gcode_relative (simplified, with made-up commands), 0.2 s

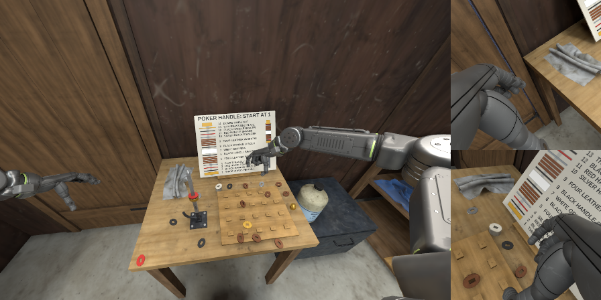R 531 -223 175, -26 26 -93, 88 46 -12, 42, tips 13 2 99, 13 77 100, 6 36 62, -8 34 55, -18 33 50. L 521 370 202, -9 -33 -94, -97 26 0, 81, tips 13 10 103, 18 -89 104, 3 -90 105, -11 -90 102, -24 -88 86. Base. Camera 138 -17 621, 76 -16 -62, -21 -98 0

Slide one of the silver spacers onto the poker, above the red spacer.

T1 G91 G1 X10.0 Y-32.3 Z-29.8 A-1.0 B1.2 C5.3 S41.3
